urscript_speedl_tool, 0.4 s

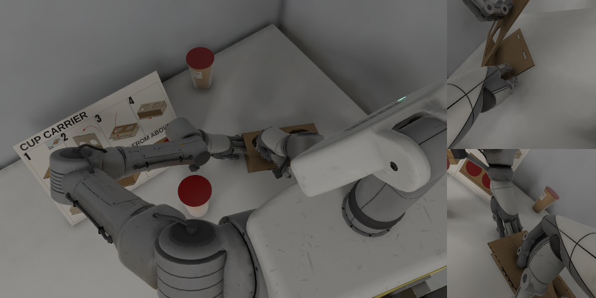R 117 1064 551, 0 100 2, -59 -2 81, 54, tips 6 -31 123, 20 36 112, 4 41 112, -11 37 107. L -24 1168 586, -5 100 -1, -94 -5 -34, 40, tips 30 -104 101, 29 -155 104, 4 -167 108, -23 -156 105. Base. Camera 1162, -1 88 48, 100 1 0

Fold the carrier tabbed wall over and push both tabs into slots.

speedl(in_tool([-0.076, 0.157, -0.146, -0.13, -0.06, -0.09]), a=5) # right
rq_move(121) # right
set_thumb([0.000, 0.000, 0.000]) # right
set_index([0.002, 0.004, 0.004]) # right
set_middle([0.000, 0.000, 0.000]) # right
set_ring([0.000, 0.000, 0.000]) # right
speedl(in_tool([-0.001, 0.000, 0.001, 0.00, 0.00, 0.00]), a=5) # left
rq_move(193) # left
set_thumb([0.000, 0.000, 0.000]) # left
set_index([0.000, 0.000, 0.000]) # left
set_middle([0.003, 0.006, 0.004]) # left
set_ring([0.010, 0.002, 0.003]) # left
set_base([0.000, 0.000, 0.000])
